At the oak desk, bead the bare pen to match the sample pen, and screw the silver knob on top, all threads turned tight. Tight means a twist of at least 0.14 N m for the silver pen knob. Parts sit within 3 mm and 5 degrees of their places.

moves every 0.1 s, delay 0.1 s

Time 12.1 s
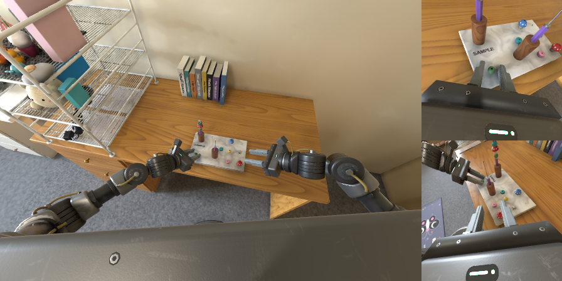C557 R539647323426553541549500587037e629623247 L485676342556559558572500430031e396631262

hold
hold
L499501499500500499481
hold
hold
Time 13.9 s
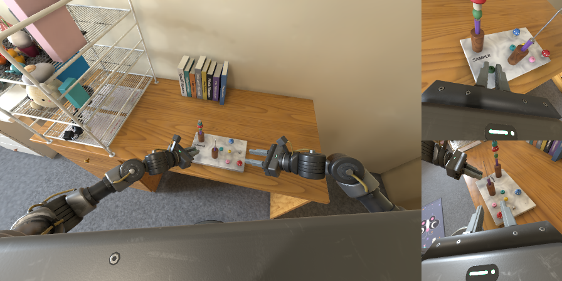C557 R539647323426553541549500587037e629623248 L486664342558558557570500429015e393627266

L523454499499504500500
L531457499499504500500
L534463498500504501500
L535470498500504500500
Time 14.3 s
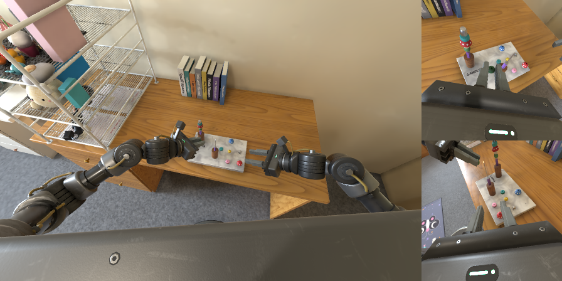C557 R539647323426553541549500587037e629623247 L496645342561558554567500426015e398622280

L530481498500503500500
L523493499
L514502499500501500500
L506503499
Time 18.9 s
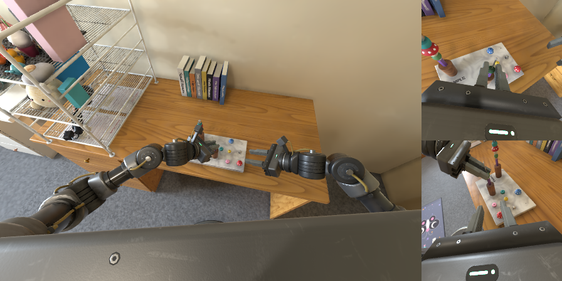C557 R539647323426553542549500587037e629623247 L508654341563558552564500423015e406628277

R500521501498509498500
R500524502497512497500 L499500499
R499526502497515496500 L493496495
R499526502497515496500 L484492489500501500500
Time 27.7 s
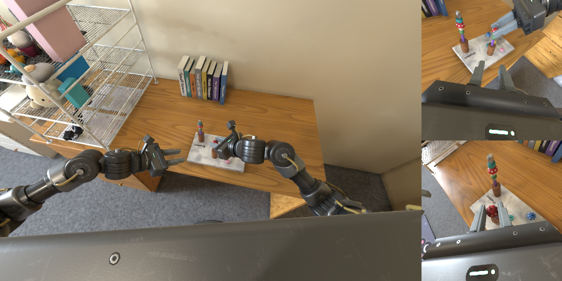C557 R505650341444562555570500571028e594637271 L474644322574553541549500413032e369611259

hold
hold
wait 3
R503499497
R509495492
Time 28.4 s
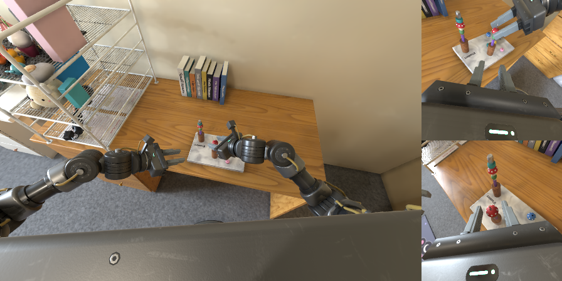C557 R505649341444562555570500571043e595636271 L474644321574553541549500413032e369611259

R518497488500498500500
R527505486500497501500
R528519494501495501500
R523531507502495502500
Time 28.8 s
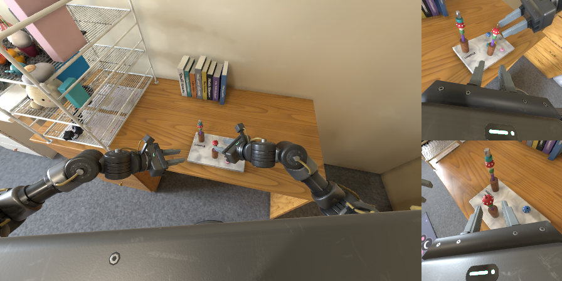C557 R514651337442562553568500574043e605634266 L474644322574553541549500413032e369611259

R516538517502495502500
R510537520501496502500
R504530517501497501500
R500523512501498501500e492504500
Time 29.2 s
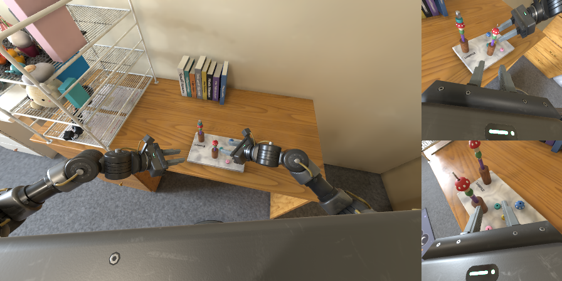C557 R519664344437559550563500578043e606635263 L474644321574553541549500413032e369611259

R499514506
R499506502
hold
hold
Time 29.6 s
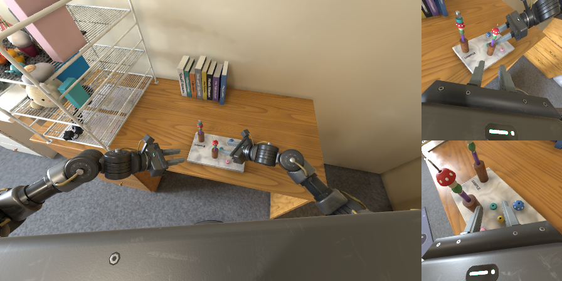C557 R519668346437559550562500578043e604636263 L474644322574553541549500413032e369611259

R499502500500500500487
R497506502
R494511505
R491516508
R489518508
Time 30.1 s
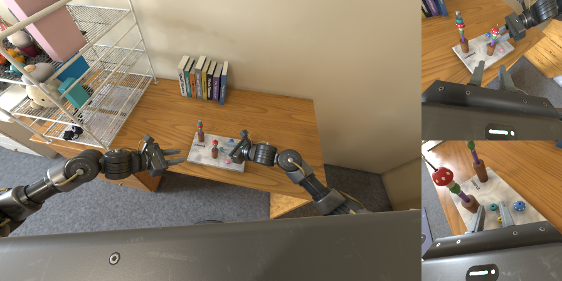C557 R517670347437559550562500578030e601636264 L474644322574553541549500413032e369611259

R491516507
R494513505
R496507503
hold
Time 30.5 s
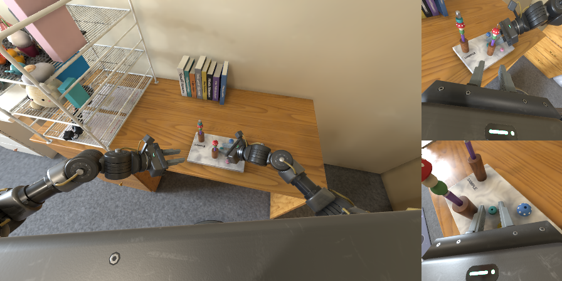C557 R514676350436559550562500578030e598638265 L474644321574553541549500413032e369611259

R500501500
hold
hold
R501501500500500500485
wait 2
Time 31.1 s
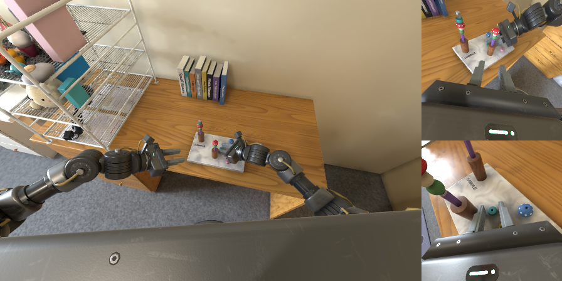C557 R514676350436559550562500578018e598638265 L474644321574553541549500413032e369611259

hold
hold
R500499500
R501491499500500500495
R503481497
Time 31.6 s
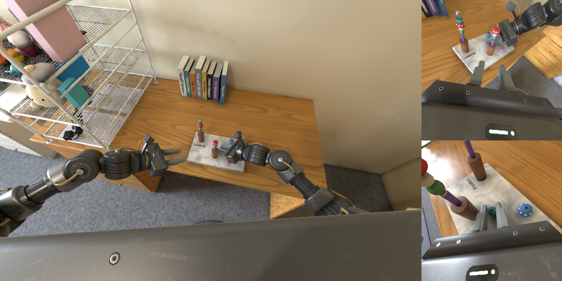C557 R514675349437559550562500578018e598637265 L474644321574553541549500413032e369611259

R509470491
R514462485e522491498
R515456482e523489500
R509454482
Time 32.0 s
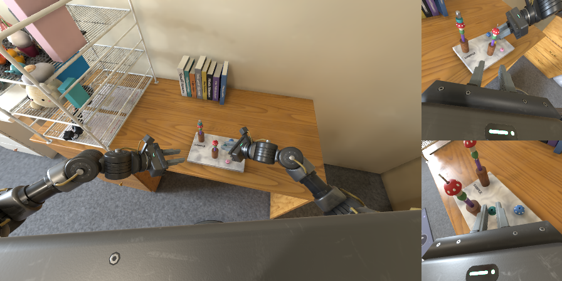C557 R518660344437559550562500578018e606634265 L474644322574553541549500413032e369611259

R496454486
R483455491
R473462496
R470472500
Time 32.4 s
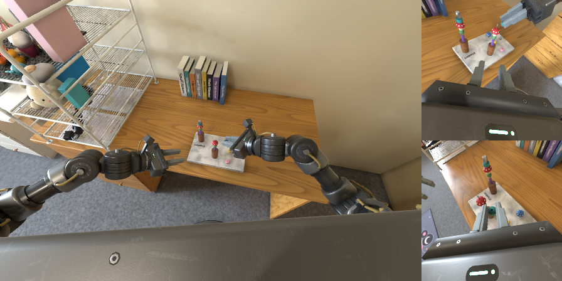C557 R514642340437559551562500578018e607630274 L474644322574553541549500413032e369611259

R473486502
R481498502
R491503501
R497502500
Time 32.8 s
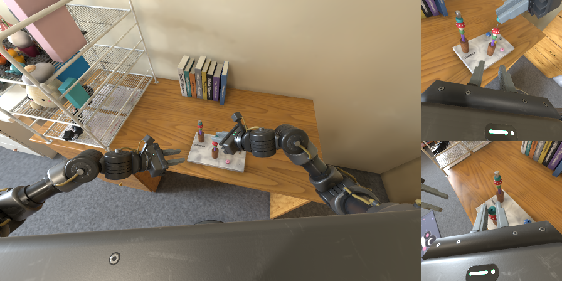C557 R506639341437559550562500578018e600630281 L474644321574553541549500413032e370611259

hold
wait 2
R500502500
R500503500
R500505500
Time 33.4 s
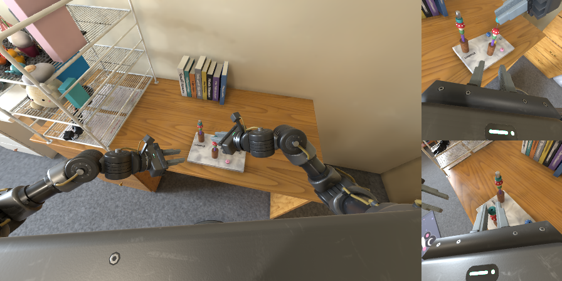C557 R506639341437559550562500578018e600630280 L474644322574553541549500413032e369611259

R500506500
R500507500
R500507499
R500507499
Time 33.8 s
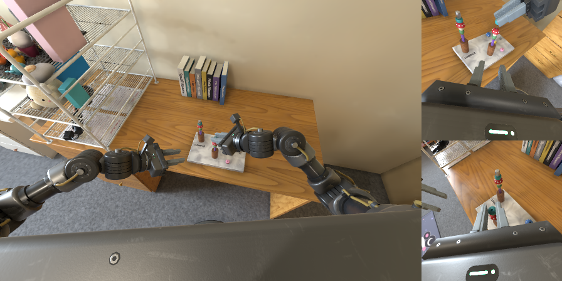C557 R506641341437559550562500578018e599632278 L474644321574553541549500413032e369611259

R501507500
R501506500
R500507500
R500508500
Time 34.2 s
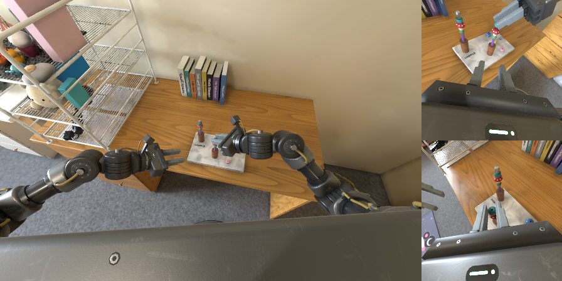C557 R506643341437559550562500578018e599633276 L474644321574553541549500413032e369611259

R500507500
hold
hold
hold
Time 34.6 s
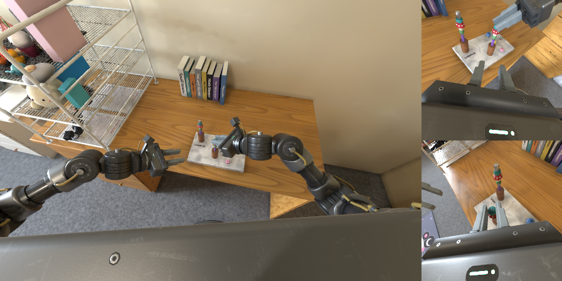C557 R506645341436558550562500578018e599633275 L474644322574553541549500413032e369611259

R500502500500500500500
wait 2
R500502500
R500501500
hold
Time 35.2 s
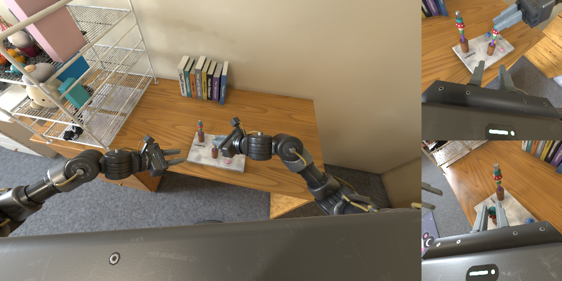C557 R506645341436558551562500578018e599633275 L474644322574553541549500413032e369611259

hold
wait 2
R500501500500500500517
hold
hold
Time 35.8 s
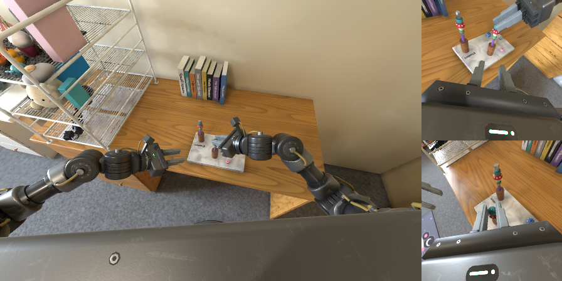C557 R506645341436558550562500578018e599633275 L474644322574553541549500413032e369611259

hold
hold
hold
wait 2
R504500498
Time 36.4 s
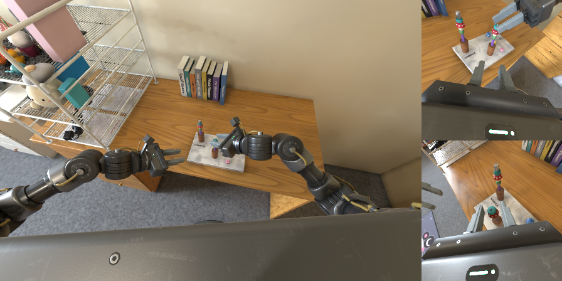C557 R506645341436558550562500578035e599633275 L474644321574553541549500413032e369611259

R511497494
R522502493498500499500
R533515498496501497500
R537525503489504494500
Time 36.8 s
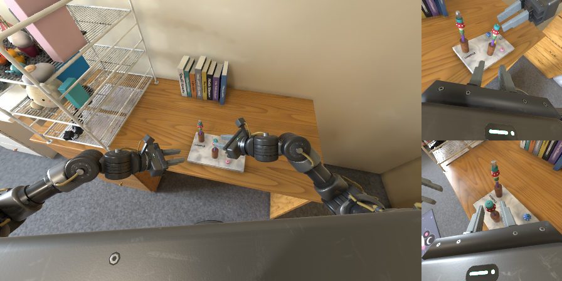C557 R516647339439562549563502577035e607630274 L474644322574553541549500413032e369611259

R532527505480508489500
R526523506474511485500e500457569
R523521507473513482500e493446579
R523520506474514480500e486439576
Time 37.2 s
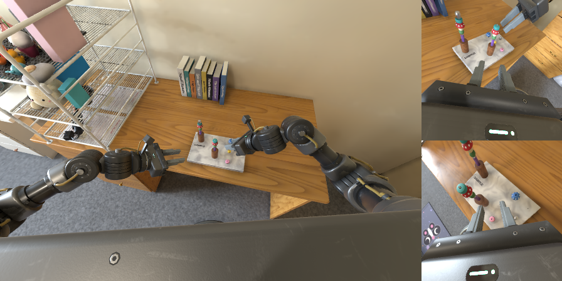C557 R525655341456583534573512567035e609617294 L474644321574553541549500413032e369611259

R523520505474516479500e479433572
R523520505476516479500e473434562
R522520506479515479500e468443549
R519518505484512482500e468458535
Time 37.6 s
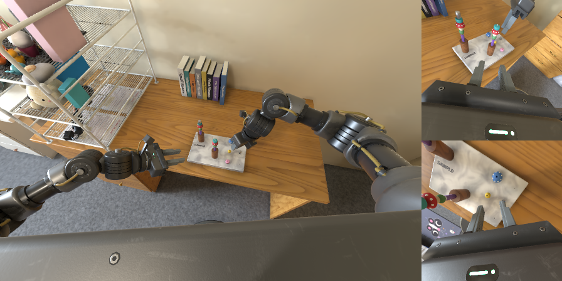C557 R533664343486598511588507546035e599593318 L474644322574553541549500413032e369611259

R514516503489509487500e473474522
R509512501493506492500e482486512
R504506501497503496500
hold
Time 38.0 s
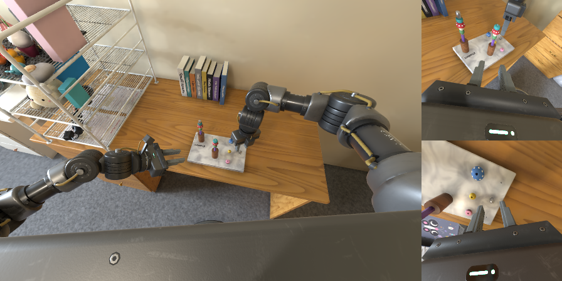C557 R538668344500600500593500537035e592586324 L474644322574553541549500413032e369611259

hold
hold
hold
R500507500500500500493
R500513500e498500501
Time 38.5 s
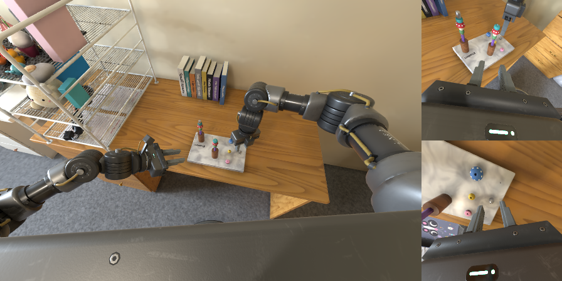C557 R537669344500600500593500537035e591586324 L474644322574553541549500413032e369611259

R500519499e498499501
R500521500e496498502
R500519500e496499501
R500514500e496498502
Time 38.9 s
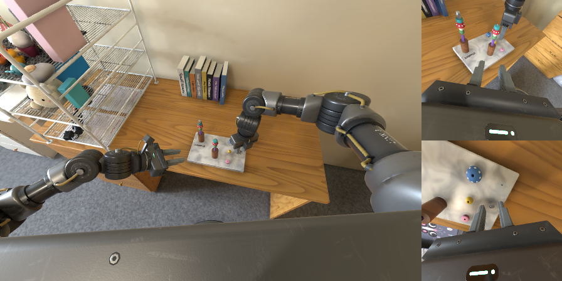C557 R537677344500600500593500537028e590586324 L474644321574553541549500413032e369611259

R500508500
hold
hold
hold
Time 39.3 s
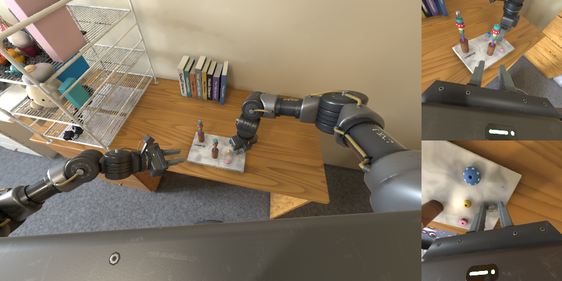C557 R537678344500600500593500537028e589586324 L474644321574553541549500413032e369611259

R500501500500500500482
hold
Re500495502
hold
R500501500500500500495
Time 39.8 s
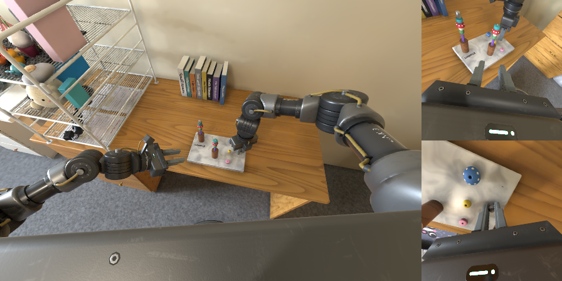C557 R537678344500600500593500537013e589585325 L474644321574553541549500413032e369611259

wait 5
R500499500500499500500
R499491499500497500500e501486505
R497481498500492500500e499474509
R491473497500482500500e494466512
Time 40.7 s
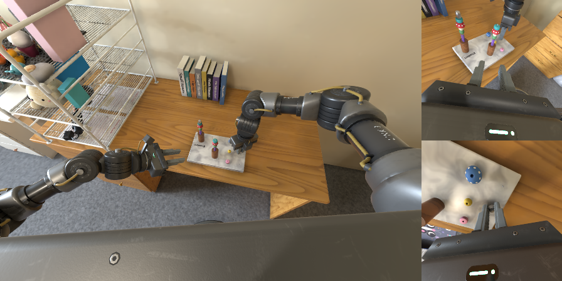C557 R537674344500600500591500541013e589580326 L474644321574553541549500413032e369611259

R485470494500472500500
R483472493499466500500
R484474494499465500500
R485477495499464500500e486471508
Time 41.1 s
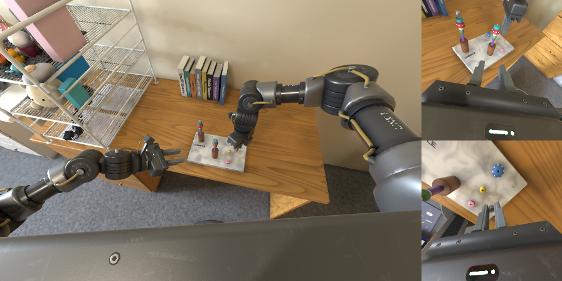C557 R531662342500600500565500576013e585570330 L474644321574553541549500413032e370611259

R485479495500464500500e483467508
R485480495500465500500
R485479495500465500500
R485480495500465500500
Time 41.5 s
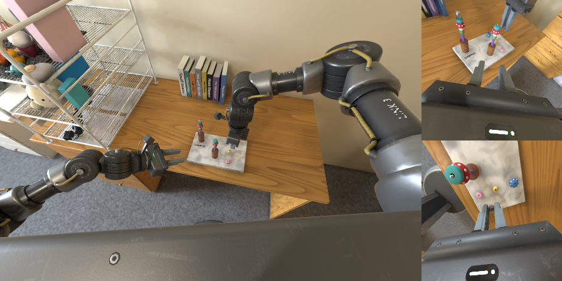C557 R525653340500600500521500598013e579559332 L474644322574553541549500413032e370611259

R485481496500465500500
R484481497499464500500
R483480498499464500500
R481480498500465500500
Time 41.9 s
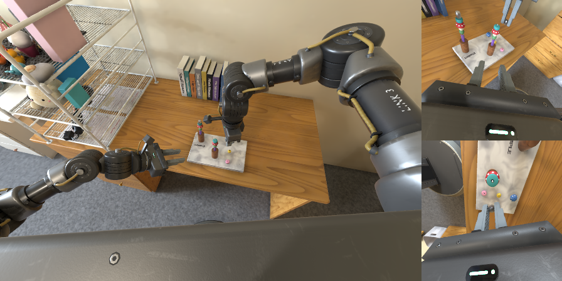C557 R518644338500600500465500594013e573551333 L474644321574553541549500413032e369611259

R480480499500466500500
R477483502500467500500
R477489504500471500500
R482500505500477500500
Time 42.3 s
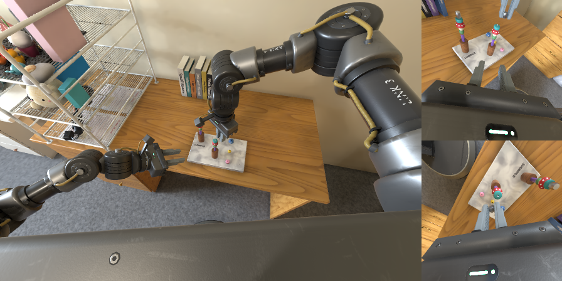C557 R510638339500600500432500573013e564544333 L474644322574553541549500413032e369611259

R489509504500483500500
R496510503500491500500
hold
hold
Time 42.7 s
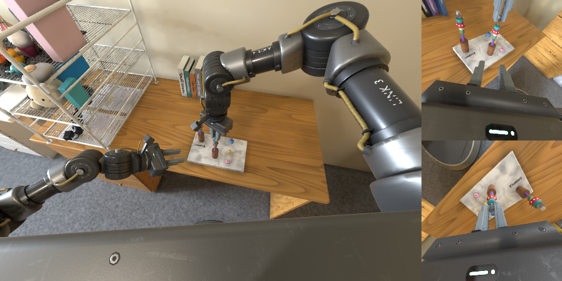C557 R507640340500600500421500562013e561545333 L474644321574553541549500413032e369611259

hold
hold
R500502500
R500503499
R500504499
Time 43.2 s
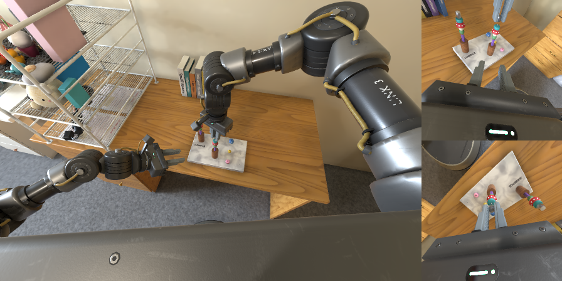C557 R507641340500600500421500562013e561545333 L474644321574553541549500413032e369611259

R500506499
R500507500
R500507500
R500506500
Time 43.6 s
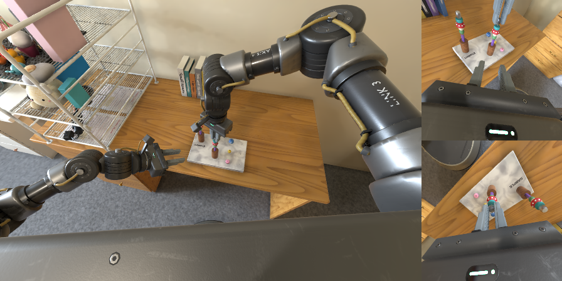C557 R507643340500600500421500562013e560547333 L474644322574553541549500413032e369611259

hold
R500501500
hold
hold
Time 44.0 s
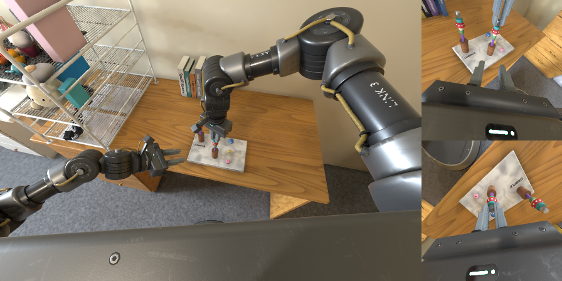C557 R507643340500600500421500562013e560547333 L474644322574553541549500413032e369611259

hold
hold
hold
R501501500500523501500 L508506505501501499500
R501501500500546501500 L516512510501502497500
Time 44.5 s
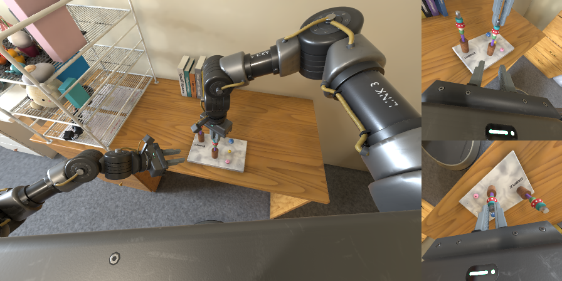C557 R507643340500600500428500569013e561548333 L475645322574553541549500413032e370612260

R500501500500558500500e501503500 L526518515502504495500
R500501501500559500500 L530520518503505493500
R500501500500559500500e500497500 L532521519503506492500
R501501500500560500500e501498500 L532520519504506491500
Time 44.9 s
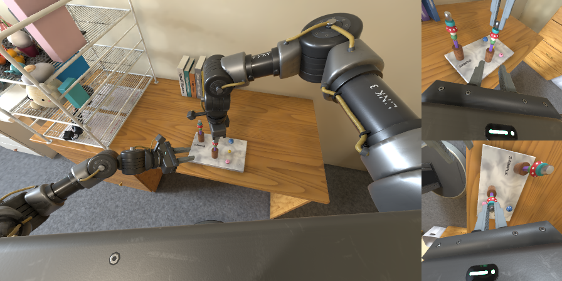C557 R507643340500600500501500600013e562549333 L486652329581544538543499409032e381620263

R501501500500559500500e500497500 L533519519504505491500
R501501500500559500500e500497500 L534519518504505491500
R500501500500559500500 L535517517504505492500
R500501499500559500500e500498500 L533515516503504493500
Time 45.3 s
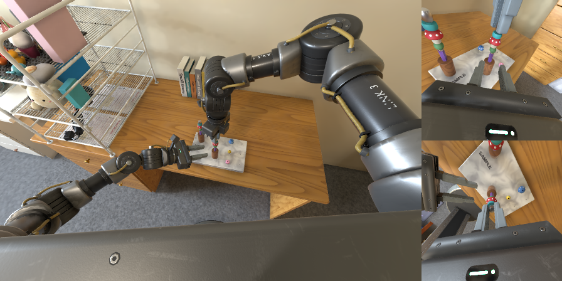C557 R507643340500600500574500567013e562549333 L500659336589532533535499406032e395627269

R500501500500560500500 L529510513503503495500
R500501499500559500500e499496500 L522507509502502497500
R500501499500560500500e500499500 L512504504
R500501499500559500500e500498500
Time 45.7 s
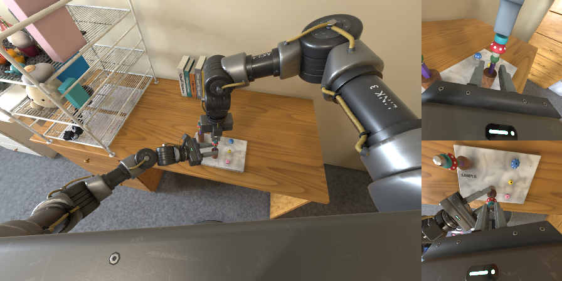C557 R507643340500600501600500491013e561549333 L509662340592526531532500405032e404629274

R500501500499560500500e502498501
R500501500499560500500
R500501499500559500500e500497500
R500501499500560500500
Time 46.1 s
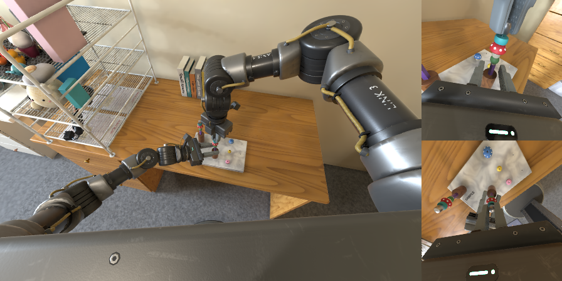C557 R507643340500600500561500420013e562550333 L509662340591526531532500405032e404629274

R500501499500559500500e500497500
R500501500500560500500e500497500
R500501500500559500500e500497500
R500501500500560500500e500497500
